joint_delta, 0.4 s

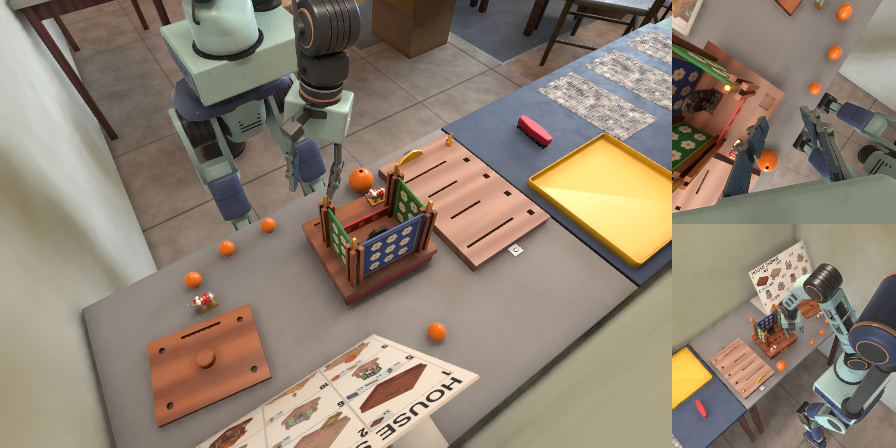R joints -30 26 -28 131 5 28 45, 384 -14 116, -1 -17 -99, -70 -70 13, 58. Torso joints 383. Base. Camera 804 -210 629, -50 29 -81, 54 84 -4

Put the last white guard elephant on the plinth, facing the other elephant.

R553525425504594478638500
